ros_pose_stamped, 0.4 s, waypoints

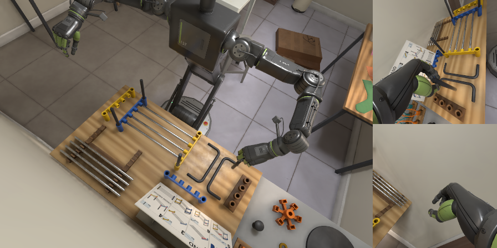R 498 -359 404, 42 0 -91, 89 18 42, 7, tips 15 31 125, 16 63 125, 6 43 74, -10 40 66, -22 39 59. L 400 484 270, 0 2 -100, -65 76 1, 7, tips 15 -36 124, 24 -60 125, 6 -57 125, -10 -42 56, -22 -41 51. Base. Camera 793 339 1037, -43 -17 -89, -55 83 11
right_pose: {position: {x: 0.4978, y: -0.3592, z: 0.4038}, orientation: {x: 0.627, y: 0.749, z: 0.140, w: 0.166}}
right_gripper: {position: 0.0071}
right_thumb: {thumb_x: 0.0149, thumb_y: 0.0308, thumb_z: 0.1245}
right_index: {index_x: 0.0156, index_y: 0.0625, index_z: 0.1252}
right_middle: {middle_x: 0.0064, middle_y: 0.0433, middle_z: 0.0741}
right_ring: {ring_x: -0.0095, ring_y: 0.0402, ring_z: 0.0661}
right_little: {little_x: -0.0215, little_y: 0.0388, little_z: 0.0594}
left_pose: {position: {x: 0.4004, y: 0.4843, z: 0.2702}, orientation: {x: -0.346, y: 0.938, z: 0.008, w: 0.003}}
left_gripper: {position: 0.0071}
left_thumb: {thumb_x: 0.0154, thumb_y: -0.0365, thumb_z: 0.1236}
left_index: {index_x: 0.0240, index_y: -0.0598, index_z: 0.1251}
left_middle: {middle_x: 0.0060, middle_y: -0.0573, middle_z: 0.1245}
left_ring: {ring_x: -0.0099, ring_y: -0.0422, ring_z: 0.0562}
left_little: {little_x: -0.0218, little_y: -0.0414, little_z: 0.0510}
base: {forward: 0.0000, left: 0.0000, turn_left: 0.000}

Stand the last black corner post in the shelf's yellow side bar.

right_pose: {position: {x: 0.4981, y: -0.3597, z: 0.4036}, orientation: {x: 0.626, y: 0.750, z: 0.135, w: 0.165}}
right_gripper: {position: 0.0067}
right_thumb: {thumb_x: 0.0156, thumb_y: 0.0312, thumb_z: 0.1238}
right_index: {index_x: 0.0155, index_y: 0.0626, index_z: 0.1252}
right_middle: {middle_x: 0.0062, middle_y: 0.0435, middle_z: 0.0733}
right_ring: {ring_x: -0.0095, ring_y: 0.0402, ring_z: 0.0662}
right_little: {little_x: -0.0213, little_y: 0.0388, little_z: 0.0591}
left_pose: {position: {x: 0.3692, y: 0.3875, z: 0.2718}, orientation: {x: -0.343, y: 0.939, z: 0.003, w: 0.002}}
left_gripper: {position: 0.0000}
left_thumb: {thumb_x: 0.0154, thumb_y: -0.0495, thumb_z: 0.1186}
left_index: {index_x: 0.0228, index_y: -0.0524, index_z: 0.1219}
left_middle: {middle_x: 0.0058, middle_y: -0.0509, middle_z: 0.1216}
left_ring: {ring_x: -0.0100, ring_y: -0.0428, ring_z: 0.0557}
left_little: {little_x: -0.0207, little_y: -0.0396, little_z: 0.0523}
base: {forward: -0.0007, left: 0.0000, turn_left: 0.000}
